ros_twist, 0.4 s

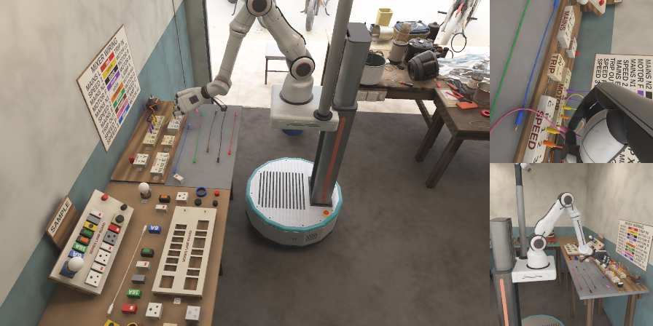R 660 53 110, 61 -51 -60, 64 77 0, 0, tips 25 53 155, 26 77 158, 9 64 88, -15 61 80, -31 60 72. Base. Camera 201 1439 1132, 6 -70 -71, -100 -8 0

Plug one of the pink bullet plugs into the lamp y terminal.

twist: {linear: {x: -0.068, y: 0.080, z: 0.056}, angular: {x: 0.00, y: 0.00, z: 0.00}}
gripper: {position: 0.000}
thumb: {thumb_x: 0.000, thumb_y: 0.000, thumb_z: 0.000}
index: {index_x: 0.000, index_y: 0.000, index_z: 0.000}
middle: {middle_x: 0.000, middle_y: 0.000, middle_z: 0.000}
ring: {ring_x: 0.000, ring_y: 0.000, ring_z: 0.000}
little: {little_x: 0.000, little_y: 0.000, little_z: 0.000}
cmd_vel: {linear: {x: 0.000, y: 0.000}, angular: {z: 0.000}}
